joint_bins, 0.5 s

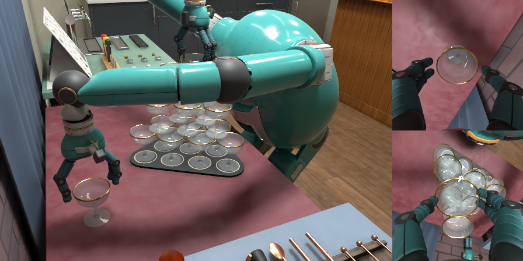R joints 152 53 -71 121 129 -91 -5, 301 -22 1013, 0 0 -100, -32 95 0, 72, tips 0 -46 145, 12 43 146, -12 43 146. L joints 123 41 -87 45 -78 87 38, 688 154 822, 0 0 -100, 99 12 0, 92, tips 0 55 145, 12 -54 147, -12 -53 147. Torso joints 328. Base. Camera 803 760 1290, -48 -73 -49, -84 54 1

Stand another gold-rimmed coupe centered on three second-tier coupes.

125 127 127 131 124 131 130 114 128 127 129 128 129 128 128 129 128 126 127 128 128 127 125 128 176 128 123 128 128 132 128 128 131 128 128 128 128 128
